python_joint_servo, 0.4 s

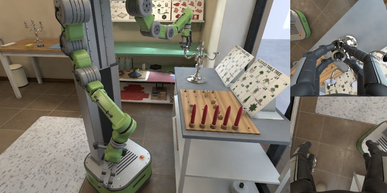R joints 8 -26 50 50 127 102 6, 341 -328 712, -20 -34 -92, -75 66 -8, 126, tips 18 -74 147, 18 74 147, -18 74 147, -18 -74 147. L joints 90 38 26 51 67 -153 -123, 97 761 1014, 4 0 -100, 15 99 1, 20, tips 19 18 146, 18 -17 146, -18 -17 147, -18 18 147. Torso joints 759. Base. Camera 810 -601 1379, -57 66 -49, 76 65 -1
right.servo_j([0.148, -0.452, 0.881, 0.879, 2.210, 1.780, 0.100])
right.gripper.move(0.126)
right.move_thumb(0.018, -0.074, 0.147)
right.move_index(0.018, 0.074, 0.147)
right.move_middle(-0.018, 0.074, 0.147)
right.move_ring(-0.018, -0.074, 0.147)
left.servo_j([1.562, 0.658, 0.452, 0.897, 1.174, -2.672, -2.141])
left.gripper.move(0.020)
left.move_thumb(0.019, 0.018, 0.146)
left.move_index(0.018, -0.017, 0.146)
left.move_middle(-0.018, -0.017, 0.147)
left.move_ring(-0.018, 0.018, 0.147)
torso.move(0.759)
base.move(0.000, 0.000, 0.000)

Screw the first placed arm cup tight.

left.servo_j([1.562, 0.603, 0.636, 0.712, 1.074, -2.554, -1.366])
left.gripper.move(0.025)
left.move_thumb(0.019, 0.020, 0.147)
left.move_index(0.018, -0.020, 0.146)
left.move_middle(-0.018, -0.021, 0.147)
left.move_ring(-0.018, 0.021, 0.147)
